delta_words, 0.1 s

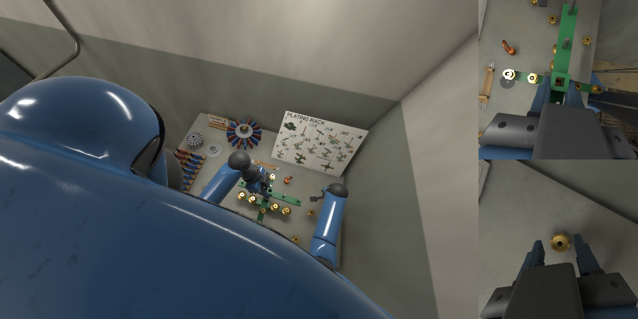R 472 857 224, 32 94 10, 30 0 -95, 50. L 116 660 208, 52 84 -18, -33 0 -94, 26. Base. Camera 1752, 0 88 48, 100 0 0

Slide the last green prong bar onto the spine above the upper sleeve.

R down 9 near 1 L right 1 tipaway 0 close 11 B500500500
